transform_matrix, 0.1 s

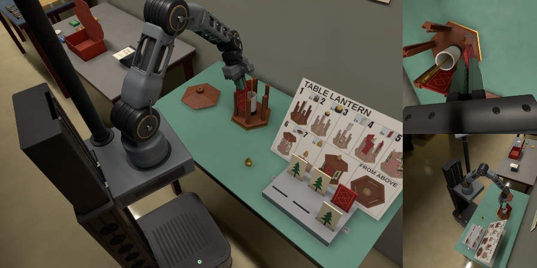R 510 90 998, 8 -33 -94, -98 -22 0, 3. Base. Camera -14 -669 1754, 26 62 -74, 86 -49 -11
matrix: 0.205 -0.976 0.076 0.510 -0.917 -0.219 -0.334 0.090 0.342 -0.002 -0.940 0.998; gripper: 0.003
base: 0.000 0.000 0.000

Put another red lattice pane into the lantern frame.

matrix: 0.205 -0.976 0.077 0.510 -0.917 -0.219 -0.332 0.090 0.341 -0.003 -0.940 0.962; gripper: 0.000
